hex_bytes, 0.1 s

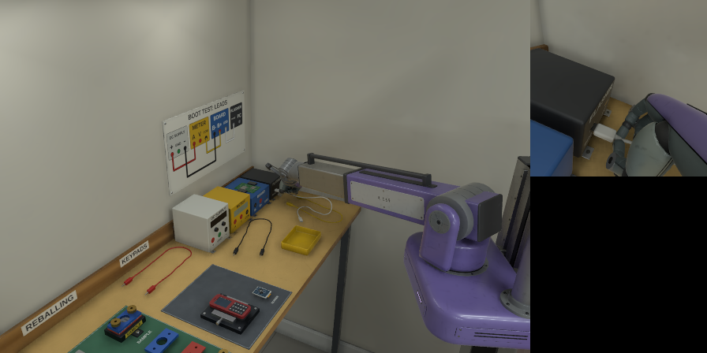R 74 821 1619, -32 93 19, 52 0 86, 0, tips 18 39 103, 20 54 103, 6 33 78, -8 30 71, -16 30 62. Base. Camera 845, 0 41 91, 100 0 0

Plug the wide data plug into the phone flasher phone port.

8077FB810800800800FFF8008008008008008008007FB7F18017FC7F0800800800800800800
